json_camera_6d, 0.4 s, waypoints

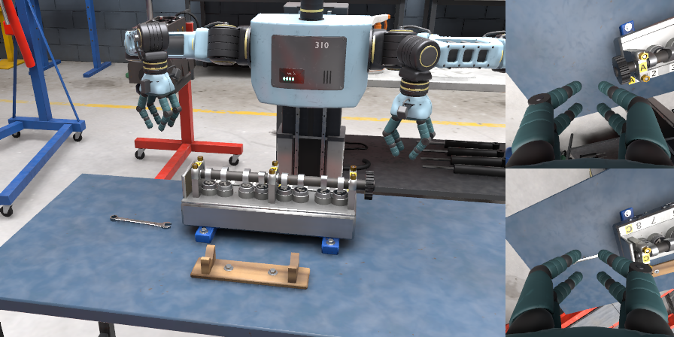R -241 -120 1409, 1 91 41, 86 20 -46, 22, tips 19 -19 131, 19 19 131, -19 19 131, -19 -19 131. L 351 -44 1235, 1 91 42, -86 -21 46, 22, tips 19 19 131, 19 -19 131, -19 -19 131, -19 19 131. Base. Camera 1516, -1 -91 -41
{"right": {"position": [-0.241, -0.120, 1.409], "rotation": [0.505, -0.356, 0.786, 0.863, 0.200, -0.464], "gripper": 0.022, "thumb": [0.019, -0.019, 0.131], "index": [0.019, 0.019, 0.131], "middle": [-0.019, 0.019, 0.131], "ring": [-0.019, -0.019, 0.131]}, "left": {"position": [0.351, -0.044, 1.235], "rotation": [-0.505, 0.369, -0.780, -0.863, -0.206, 0.461], "gripper": 0.022, "thumb": [0.019, 0.019, 0.131], "index": [0.019, -0.019, 0.131], "middle": [-0.019, -0.019, 0.131], "ring": [-0.019, 0.019, 0.131]}, "base": [0.000, 0.000, 0.000]}

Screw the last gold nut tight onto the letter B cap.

{"right": {"position": [-0.242, -0.119, 1.410], "rotation": [0.506, -0.356, 0.786, 0.863, 0.201, -0.464], "gripper": 0.022, "thumb": [0.018, -0.020, 0.131], "index": [0.019, 0.020, 0.131], "middle": [-0.019, 0.018, 0.131], "ring": [-0.019, -0.019, 0.131]}, "left": {"position": [0.354, -0.045, 1.233], "rotation": [-0.506, 0.367, -0.780, -0.862, -0.202, 0.464], "gripper": 0.022, "thumb": [0.019, 0.019, 0.131], "index": [0.019, -0.019, 0.131], "middle": [-0.019, -0.019, 0.131], "ring": [-0.019, 0.018, 0.131]}, "base": [0.000, 0.000, 0.000]}
